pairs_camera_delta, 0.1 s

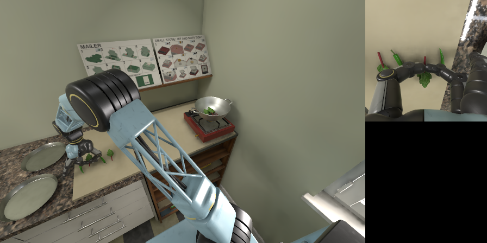R -537 238 788, -7 80 60, -88 23 -41, 0, tips 0 -14 158, 30 107 170, 0 6 160, -30 107 171. Camera 725, 0 -78 -63

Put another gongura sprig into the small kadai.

position x=+0 y=-8 z=-7 rotation rx=-0.1 ry=+0.1 rz=-0.1 thumb thumb_x=+0 thumb_y=+7 thumb_z=-4 index index_x=+0 index_y=-8 index_z=+5 middle middle_x=+0 middle_y=-11 middle_z=-6 ring ring_x=+0 ring_y=-5 ring_z=+3
